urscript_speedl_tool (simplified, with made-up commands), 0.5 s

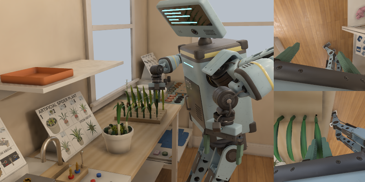R 127 517 1787, -1 97 -23, 100 -1 -7, 16. L 292 459 886, 1 100 -2, -71 2 71, 110. Base. Camera 686, 0 24 97, 100 2 0

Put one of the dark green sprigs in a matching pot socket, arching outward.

right: speedl(in_tool([-0.010, -0.012, -0.086, -0.10, -0.01, -0.39]), a=5)
right: rq_move(234)
left: speedl(in_tool([0.000, 0.000, 0.000, 0.00, 0.00, 0.00]), a=5)
left: rq_move(0)
set_base([0.000, 0.000, 0.000])
